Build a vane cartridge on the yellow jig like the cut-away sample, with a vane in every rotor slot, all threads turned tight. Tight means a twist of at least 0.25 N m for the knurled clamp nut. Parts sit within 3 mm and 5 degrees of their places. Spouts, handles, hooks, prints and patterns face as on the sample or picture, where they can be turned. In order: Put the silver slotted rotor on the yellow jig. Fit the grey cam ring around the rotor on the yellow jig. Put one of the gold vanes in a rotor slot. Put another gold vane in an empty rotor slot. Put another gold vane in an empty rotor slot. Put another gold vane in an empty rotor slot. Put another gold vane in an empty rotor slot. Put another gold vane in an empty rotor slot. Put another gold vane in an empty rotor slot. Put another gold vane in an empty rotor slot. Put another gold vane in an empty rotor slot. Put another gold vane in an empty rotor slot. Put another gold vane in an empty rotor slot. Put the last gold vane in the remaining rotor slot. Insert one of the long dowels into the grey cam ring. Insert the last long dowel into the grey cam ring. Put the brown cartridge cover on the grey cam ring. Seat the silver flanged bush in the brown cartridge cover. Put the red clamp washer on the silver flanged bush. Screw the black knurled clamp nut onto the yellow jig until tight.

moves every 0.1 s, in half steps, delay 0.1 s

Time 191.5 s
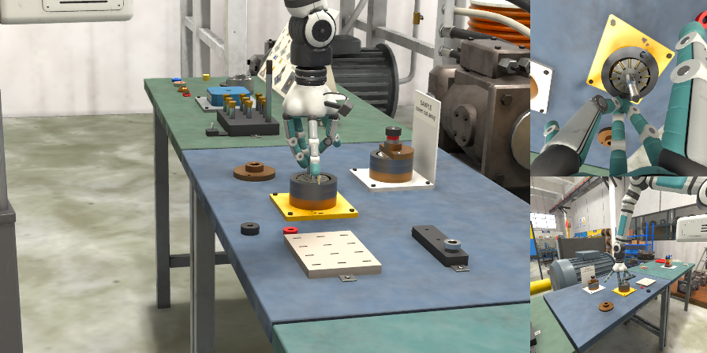C517 R524617659501600500403501526000t500497645i608465633m505507649r495506651l392465634e489460642

Ri499500501
Ri501500499r507491495l497499498
R497500497t500494501i502499498m500501498r502499499l496499497
R494494498t500477503i504499497m510514499r491514500l496499496
R491486505t500467502i506498494m515521498r484523497l497499497
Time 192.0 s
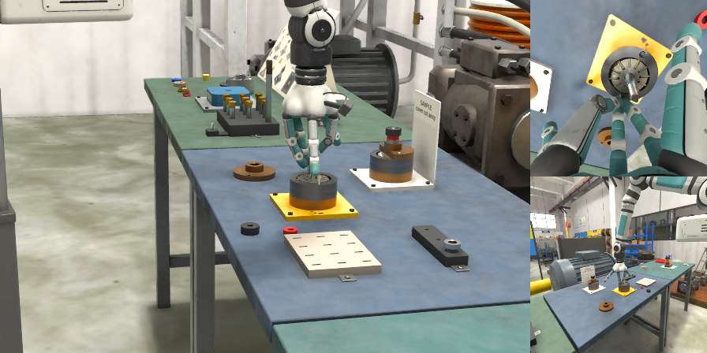C517 R524617659501600500403501526000t500494646i607465634m506508649r495506651l390464632e489460642

R488478517500502500500t500477500i504499497r486521496l497499497
R479482532500506500500t500484499i503499497m511515499r487518497l497499498
R469492546500508500500r493510498l496499496
R464500552500508500500l498499498
R466504553502508501500
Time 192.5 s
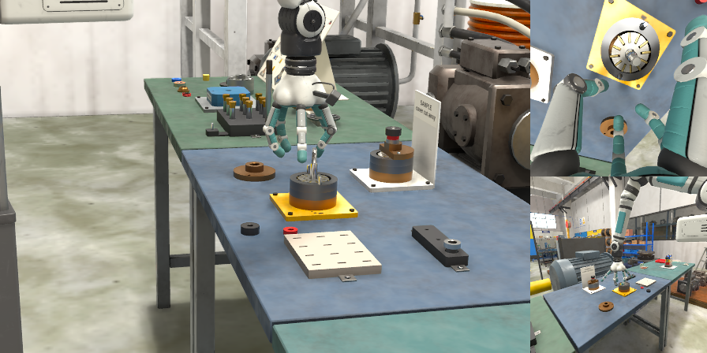C517 R518614667501600500405501530059t500462647i612463629m522530647r478530647l388464630e485457646

R466506553502508501500
R466508553500508500500
R464510552500506500500
R465512550502506501500
R467512551502508501500
